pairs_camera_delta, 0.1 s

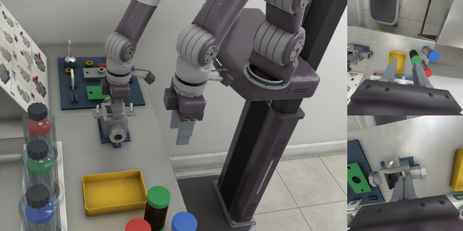R -171 -10 1136, -15 75 64, 27 66 -70, 6. L 14 36 862, -14 75 65, 25 66 -71, 43. Base. Camera 1698, 14 -75 -65

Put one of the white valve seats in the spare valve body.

R: position x=+1 y=+1 z=+2 rotation rx=+0.2 ry=+0.2 rz=-0.3 grip=-6 | L: position x=+0 y=+0 z=+0 | base forward=+0 left=+0 turn_left=+0.0
